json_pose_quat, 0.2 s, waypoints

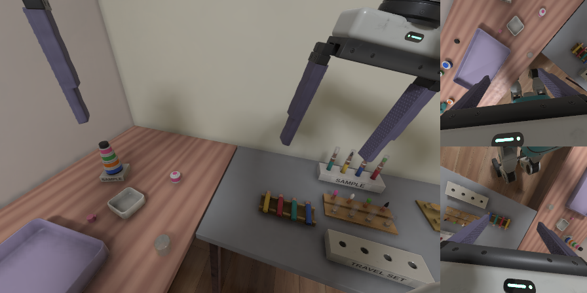R 296 -301 320, 8 18 -98, 47 86 20, 128. L 430 98 385, 0 0 -100, 0 -100 0, 128. Base. Camera 150 -38 483, 74 -36 -56, -43 -90 0
{"right": {"position": [0.296, -0.301, 0.320], "rotation": [0.016, 0.246, 0.964, 0.097], "gripper": 0.128}, "left": {"position": [0.430, 0.098, 0.385], "rotation": [0.001, 1.000, 0.000, 0.000], "gripper": 0.128}, "base": [0.000, 0.000, 0.000]}

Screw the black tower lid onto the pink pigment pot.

{"right": {"position": [0.296, -0.320, 0.314], "rotation": [0.009, 0.322, 0.937, 0.134]}, "left": {"rotation": [0.000, 1.000, 0.000, 0.001]}}
